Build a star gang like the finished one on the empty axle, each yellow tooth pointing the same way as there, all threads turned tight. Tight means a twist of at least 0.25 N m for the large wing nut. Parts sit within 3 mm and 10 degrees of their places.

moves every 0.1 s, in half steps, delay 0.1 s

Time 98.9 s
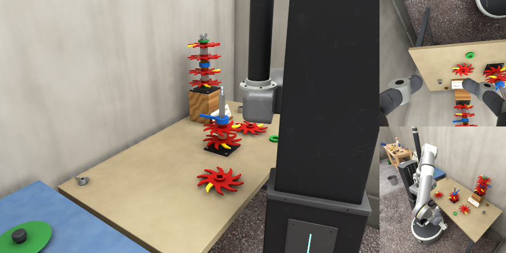C523 R677559524464586535428498431062t500456668i530625657m500541670r470625656e621446488

B553500501
B558500501
B562500501
B563500501
B563500500
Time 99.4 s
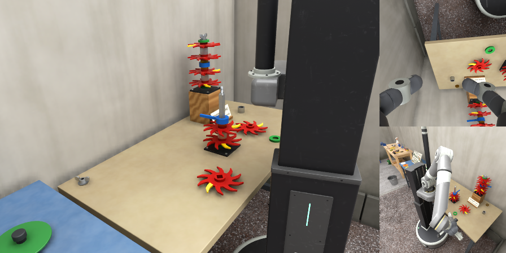C523 R688559555463586534428497430062t500456668i530625657m500541670r470625656e632446519

B559500500
B554500501
B546500501
B536500500
R498498496500500500500 B525500500
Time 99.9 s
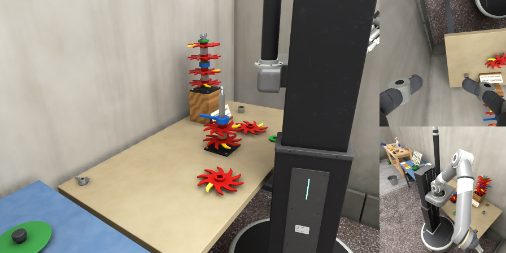C523 R698559582463587534428497430062t500456668i530625657m500541670r470625656e641446545

B514500500
B505500502
B500500510
B499500521
R497500503 B500500533
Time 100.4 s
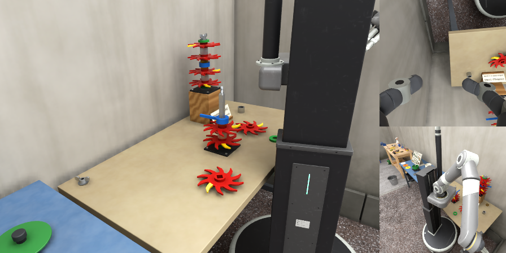C523 R696559588462586533431497428062t500456668i530625657m500541670r470625656e640446549

B500500543
B500500553
B500500560
R498500501 B500500567
B500500571
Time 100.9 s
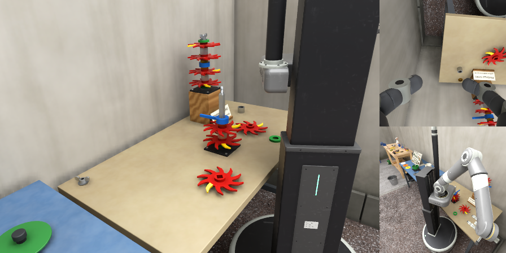C523 R672559605456586524447497415062t500456668i530625657m500541670r470625656e626446555

B500500575
B500500576
B500500575
B500500573
B500500569
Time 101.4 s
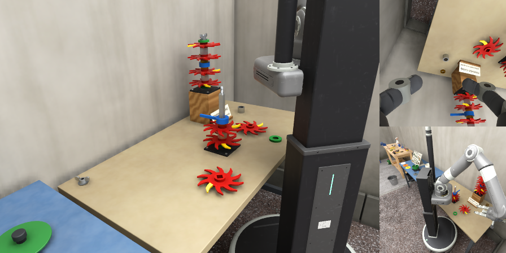C523 R634559619451587511474497404062t500456668i530625657m500541670r470625656e605446558

B500500563
B500500556
B500500547
B500500537
B500500526
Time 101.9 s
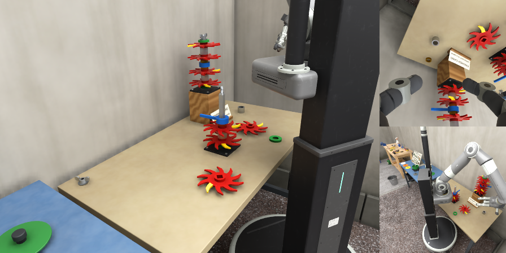C523 R607559622450587500494497400062t500456668i530625657m500541670r470625656e590446557

R502500500 B500500515
R504500500
hold
hold
hold
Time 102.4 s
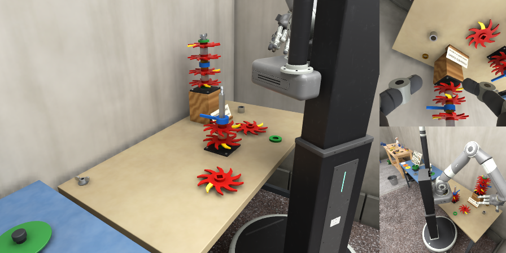C523 R603559622450587499497497400062t500456668i530625657m500541670r470625656e588446556

R492508503t500501498m500498496
R485518507500498500500t500505493m500495493
R469532514500494500500t500505492m500495492
R455544519500492500500t500504494m500496494
R446556524500490500500m500497497
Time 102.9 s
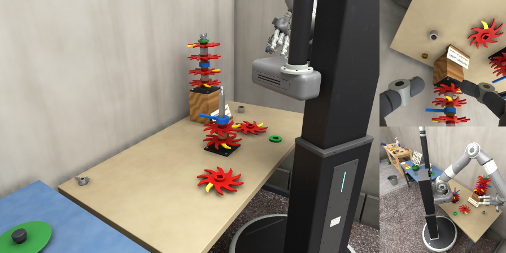C523 R597566625450586497500497400050t500462661i530625657m500535662r470625656e585449561

R440564529500486500500t500501498m500498498
R440568531500484500500t500501498
R440570533500484500500t500501501
R442572533500482500500t500502502i500498502m500495499r500497502
R442572533500482500500t500502500i500501500m500500501r500500501
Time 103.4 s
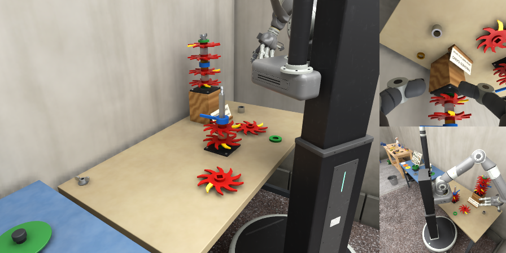C523 R580585633451586488516495401045t500464659i530624657m500532660r470624657e578464573

R442572535500482500500i500499501m500497499r500499501
R444572534502480500500i500500499m500502500r500501499
R444572532502480500500
R444572532500480498500i500504496r500501499
R442572535500480498500i500503497
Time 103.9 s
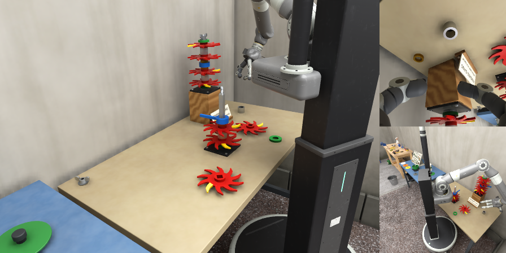C523 R565606642455586477536494407044t500465658i530620661m500532660r470624657e573485584

R438570535502482500500i500503497
R434566531502484500500i500503497
R430560529502484500500i500503497
R428554528502486500500i500503497
R428546526502488500500i500503497
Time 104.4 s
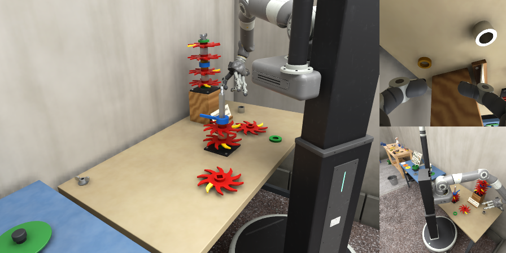C523 R546624650460586470551493414044t500465658i530618663m500533660r470625657e568509590

R435538517502490500500i500503497
R447532510502494502500
R466524505502496502500
R482516501
R494508500500500500500i500506495
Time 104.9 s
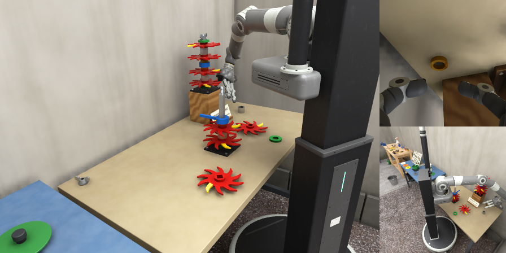C523 R533632653462586467557494418044t500465658i530616665m500533660r470625657e566523590

hold
hold
Ri500505496
R498500500i500505496
R494510496i500505496
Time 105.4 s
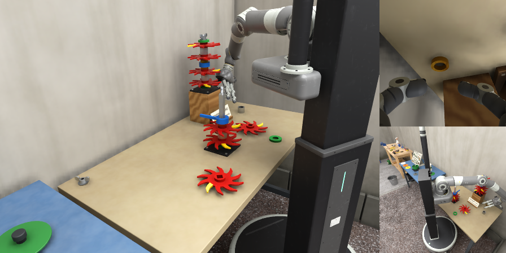C523 R533632653462586467556494418044t500465658i530621660m500533660r470625657e566523590

R489522493i500504496
R483536489
R477544486i500503497
R477544486
R483538487i500505496
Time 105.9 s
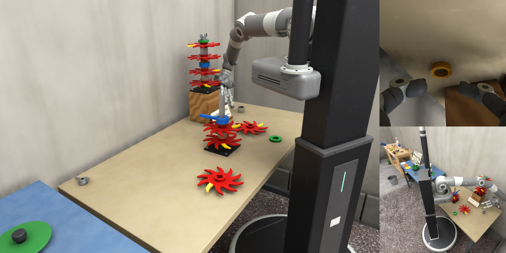C523 R528642650462586467556493418044t500465658i530622660m500533660r470625657e564530589

R487528493
R492518497i500502498
R496506498
hold
hold
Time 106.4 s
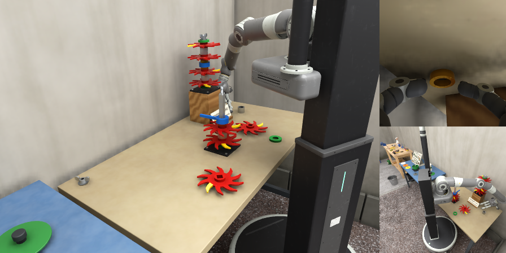C523 R526646649462586467556494418044t500465658i530625657m500533660r470625657e564533589

hold
R500502500t500506500m500496500
R500504498
Rt500506500m500495500
Rt500504500m500496501
Rt500503500m500496501
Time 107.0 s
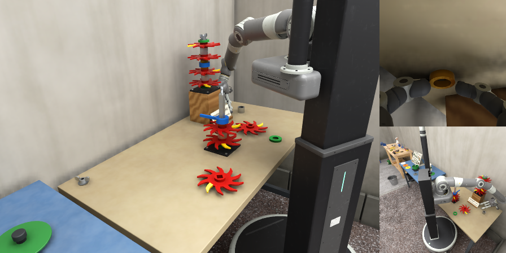C523 R526647648462586467556494418033t500471658i530625657m500527660r470625657e564534589

Rt500503500m500495500
Rt500503500m500495500
Rt500501498i500498502m500494497r500498502
Rt500505496i500493506m500489494r500495504
Rt500508495m500484491r500493506
Ri500492506m500485492r500492506
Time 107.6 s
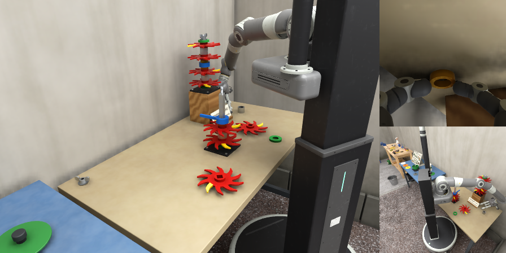C523 R526647648462586467556494418030t500471658i530620661m500525660r470620660e564534589

Rt500510495i500492506m500484492r500492506
R500498500i500492506r500492506
R500496502i500492506r500492505
R500492502i500492505r500492505
R502486502502500502500i500492505r500492505
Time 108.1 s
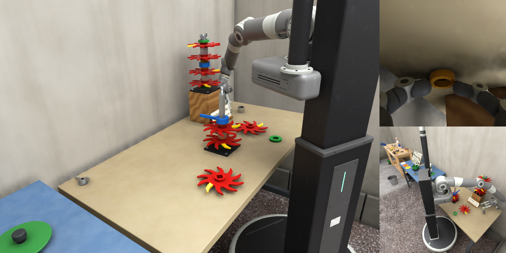C523 R527646649462586467556493418030t500471658i530611667m500525660r470608669e564533589

R506476504i500492505r500492505
R517454509i500492505r500492504
R529436512i500492504r500492504
R541420509
R550412502i500496502
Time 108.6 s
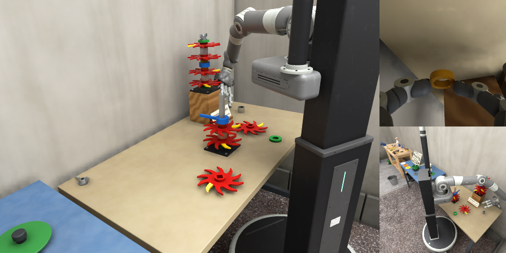C523 R533632651461586468556495417030t500471658i530599674m500525660r470596675e564519589

R556410494i500496502r500498501
R559414481
R560420465
R559426453
R558432441
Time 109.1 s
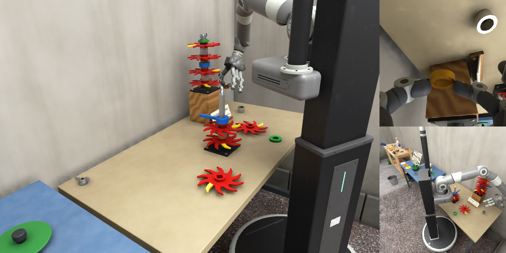C523 R549609644461587469556496417030t500471658i530595676m500525660r470595676e567492585

R553436434
R548440426498496498500
R544442420498490498500
R536446415496484500500
R527450414496480498500
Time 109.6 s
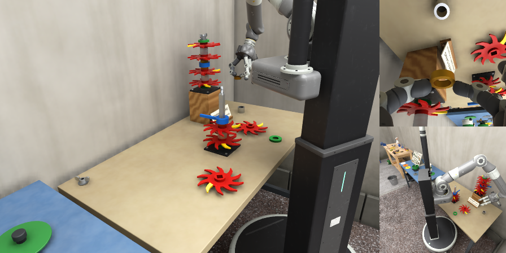C523 R561592623463587467561496421030t500471658i530595676m500525660r470595676e569468573

R519452410498476498500
R509452407498472498500
R499456406498468498500
R489460409498468500500
R477462408498466500500
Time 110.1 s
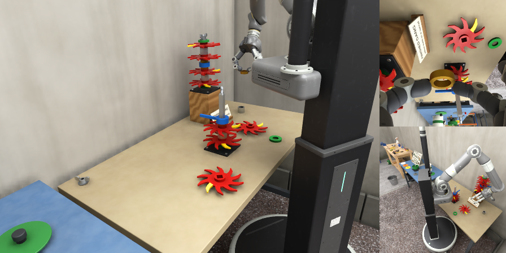C523 R563580597473587458579496439030t500471658i530595676m500525660r470595676e569451557

R469464408498466498500
R461470409498466498500
R455472411498464498500
R453476411498464498500
R449478412498466500500
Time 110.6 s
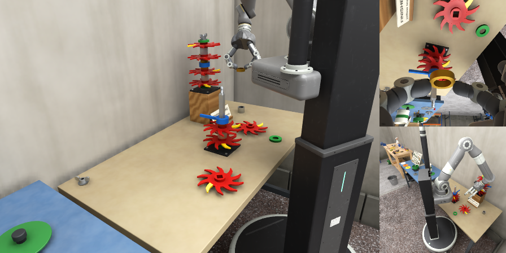C523 R553572572489587452595494468030t500471658i530595676m500525660r470595676e568440538

R447482412498468500500
R447486412498468500500
R447490412498470500500
R447494412498472500500
R449502412500474500500
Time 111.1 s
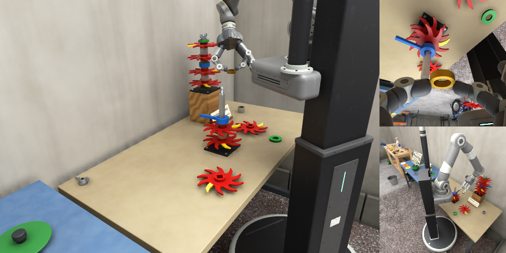C523 R538568547504587450600494497030t500471658i530595676m500525660r470595676e568435524

R453506415500478500500
R460508427498484500500
R469510442498490500500
R479510462498494502500
R488506477500496502500
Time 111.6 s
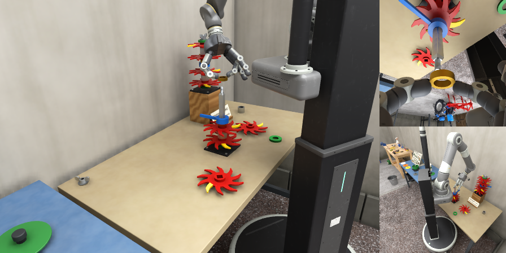C523 R529571529511586451599494512030t500471658i530595676m500525660r470595676e565434518

R495502488
hold
R500500502
hold
hold
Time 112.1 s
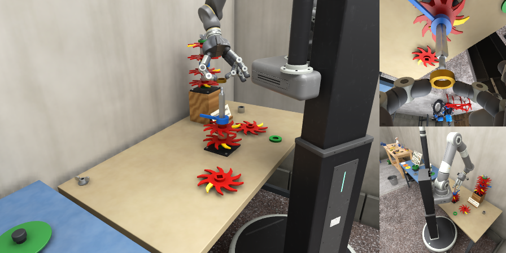C523 R528571527511587451599494513030t500471658i530595676m500525660r470595676e565434518

R500506498
R502516498502500502500
R502522498
R502526498
R500528500
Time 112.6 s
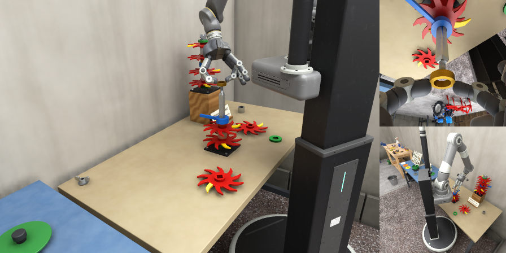C523 R528575527510587452599495513030t500471658i530595676m500525660r470595676e563435519

R500528502
R500528500
R500528500
R500524500
R500520502
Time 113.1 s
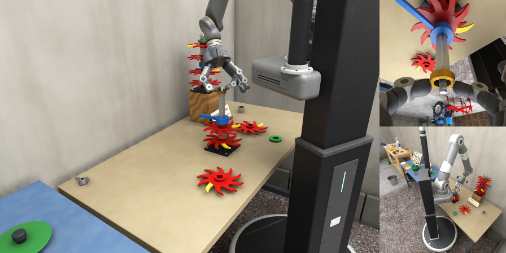C523 R528584527511587452599495513030t500471658i530595676m500525660r470595676e556439523

R502518500
R500518500
R500524500
R500536502
R500550502
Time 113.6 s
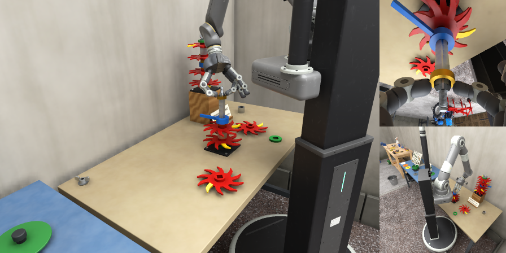C523 R528591527511587452599495513030t500471658i530595676m500525660r470595676e551443526

R500562502
R500562502
R500556502
R500540502
R500526502
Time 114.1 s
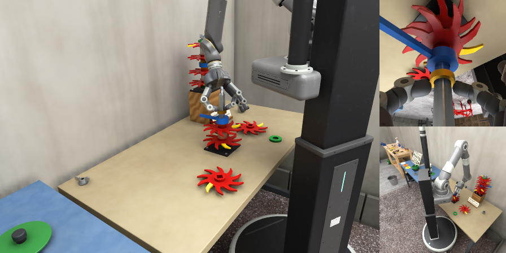C523 R528606527511587452599495513030t500471658i530595676m500525660r470595676e541453533

R500518502
R500514502
R500508502
hold
hold
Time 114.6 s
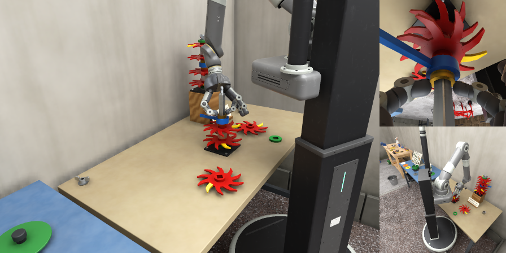C523 R528610527510587452599495513030t500472658i530595676m500525660r470595676e539456535

R500498500t500508497m500487495
R500496500t500503499m500496499
R500494500t500499500m500501500
R500490502t500497500m500502500
R500484506t500496500m500504500
R501478512t500492500i500508496m500508500r500509496
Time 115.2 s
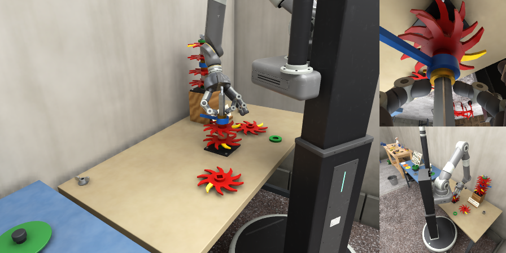C523 R528608527510587452599495513033t500470658i530595676m500526661r470595676e541454534

R502470532t500494500i500517491r500519490
R506460554i500520487r500522486
R515450565500508500500i500518487r500517487
R527446570500516500500i500512491r500511491
R545444569498522500500i500508493r500508494
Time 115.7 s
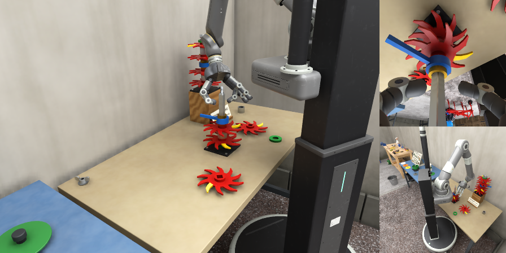C523 R530597540508587452600495508046t500464658i530618662m500534661r470618662e549448535

R557448564498526502500i500504496
R567462559498530502500i500502498
R574482554498534502500i500503497
R574514552500536502500i500503497
R570540549500536500500i500505496
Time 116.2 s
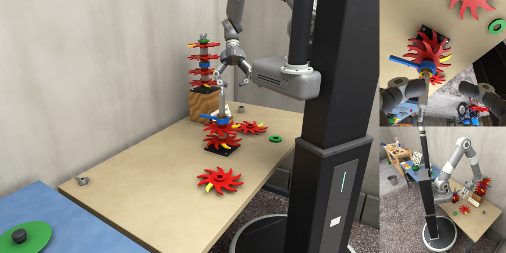C523 R547587557492587451598498479047t500464658i530620661m500534661r470624657e563444541

R564558543500536500500i500505496
R557568540500534502500r500500499
R555574536502534502500
R551576538502532502500r500502498
R549574538502528502500
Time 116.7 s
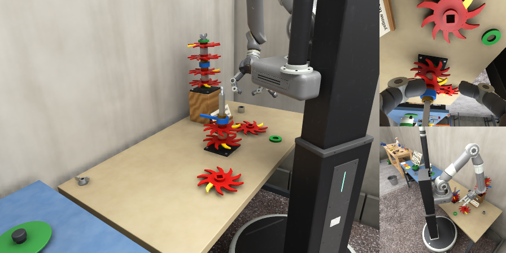C523 R564605569474586456585499448047t500464658i530624658m500534661r470621661e567457563

R547570538502526500500
R539560533502520500500
R528548526502512500500
R513536513504506500500
R502524502
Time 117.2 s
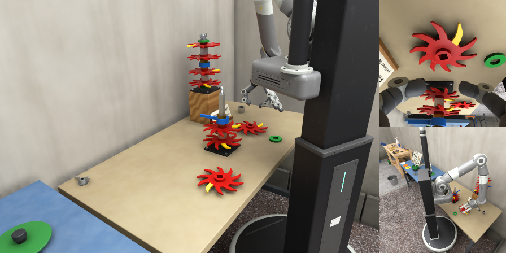C523 R574622578466586462575500433047t500464658i530624657m500534661r470623658e574471577

R500510500
R500502500
hold
hold
R495512492
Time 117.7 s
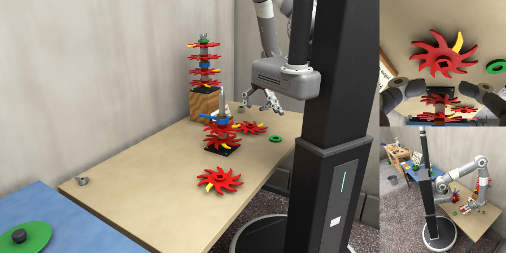C523 R574625578466587463574501433047t500464658i530624657m500534661r470623658e574472578

R489528487
R484544479
R480552473500502500500
R482554473
R482548477
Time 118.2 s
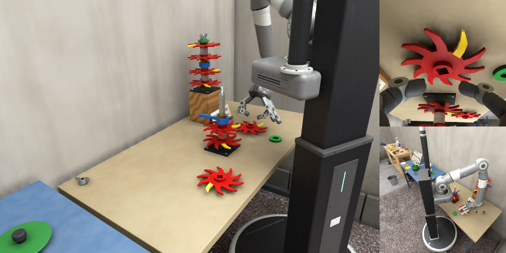C523 R569637572466586463574500432047t500464658i530624657m500534661r470623658e572481582

R487534485
R491520491
R498508496
hold
hold
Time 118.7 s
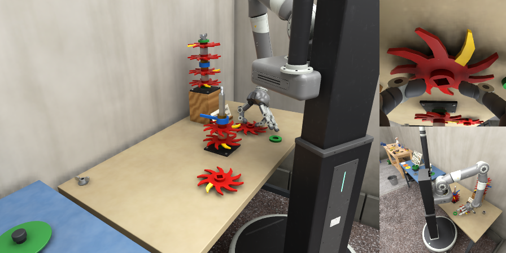C523 R567642569466587463574501432047t500464658i530624657m500534661r470623658e572486584

R500502498t500503500m500497499r500502498
R500504498t500504500m500496499
Rm500495500
Rt500506500m500495500r500502498
Rm500495500
Rt500505500m500495500
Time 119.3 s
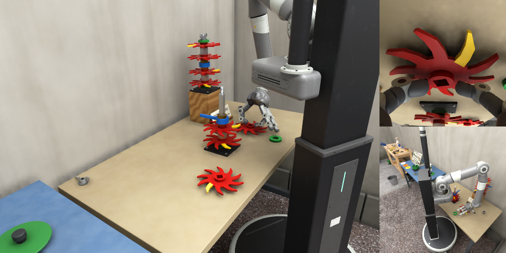C523 R567643569466587464574501432034t500469658i530624657m500527660r470622659e572486584

Rt500499500m500495500
Rm500495500
Rt500503498m500495498r500502498
Rt500511495i500497503m500485492r500499501
Rt500518491i500493506m500475485r500496503
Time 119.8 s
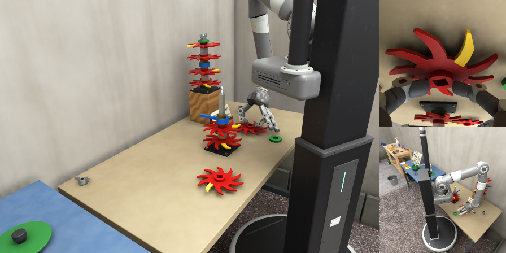C523 R567643569466587464574501432031t500469658i530624658m500524660r470621660e572486584

Rt500520490i500493506m500472482r500493506
Rt500522490i500492506m500470482r500492506
R500498500i500492506r500492506
R500498500i500492506r500492505
R500496500i500492505m500469481r500494504
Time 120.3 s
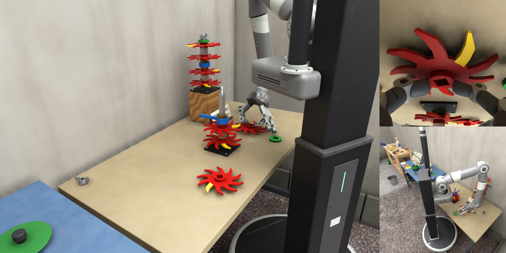C523 R567642569466587464574501432031t500470659i530612667m500524661r470610669e572486584

R500492500i500493504r500494503
R500484498i500495503m500469480r500494503
R498472498t500521488i500494503r500495503
R496450494i500494503r500494503
R491428489500496500500
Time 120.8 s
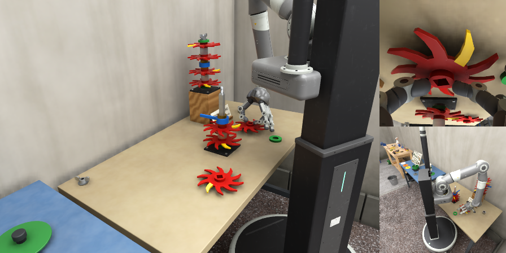C523 R567638569466587464574501432030t500470660i530602673m500524661r470602673e572483583

R483414483500486500500i500495502
R478410480498478500500i500495502r500497501
R476408478498472500500
R478406478500468500500i500497501r500497501
R480406479500464500500
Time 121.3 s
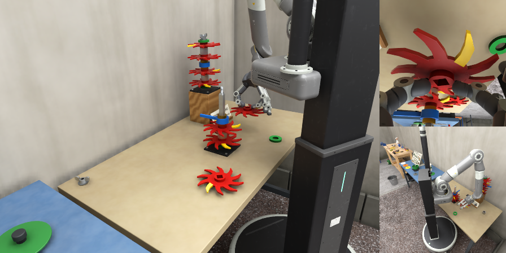C523 R562612563475587457586501450030t500470660i530595676m500524661r470595676e565458563

R479406482498462500500
R479408484498460500500
R481410483498458500500
R481410483500458500500
R479412482500458500500
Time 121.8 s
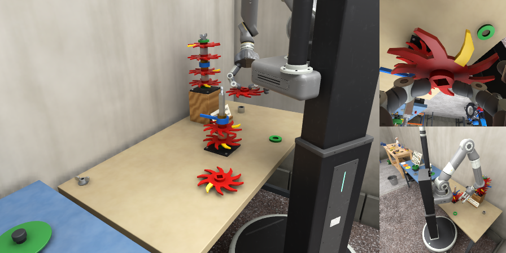C523 R556587557493587451599500485030t500470660i530594676m500524661r470594676e566442540

R476412478498458500500
R472414476498458500500
R466418471498460500500
R459426461498460500500
R448450446498462500500
